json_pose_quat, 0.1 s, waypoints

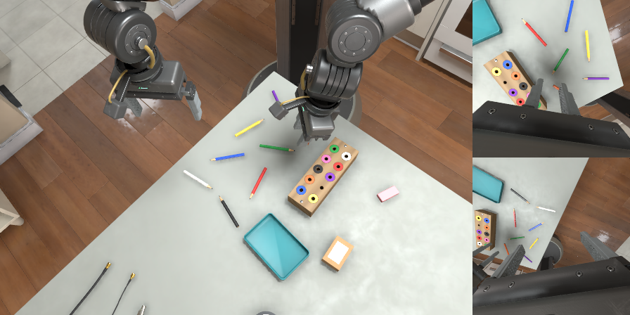R 588 -235 244, 0 0 -100, 0 -100 0, 110. L 540 18 104, 2 -22 -98, -97 -25 4, 32. Camera 919 18 793, -40 -17 -90, -14 98 -13
{"right": {"position": [0.588, -0.235, 0.244], "rotation": [0.000, 1.000, 0.000, 0.000], "gripper": 0.110}, "left": {"position": [0.540, 0.018, 0.104], "rotation": [0.082, 0.786, -0.608, 0.074], "gripper": 0.032}}

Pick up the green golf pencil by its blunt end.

{"left": {"position": [0.536, -0.001, 0.078], "rotation": [0.092, 0.716, -0.687, 0.082]}}
